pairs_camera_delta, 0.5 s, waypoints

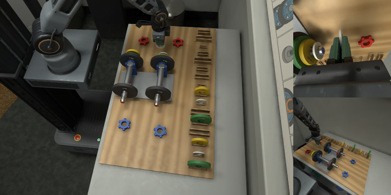R 67 -274 1140, 9 45 89, 14 -89 44, 5. Base. Camera 1006, -7 -46 -89

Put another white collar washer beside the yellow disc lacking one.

position x=-115 y=+21 z=-9 rotation rx=-0.2 ry=-1.0 rz=+0.5 grip=-5 | base forward=+0 left=+0 turn_left=+0.0
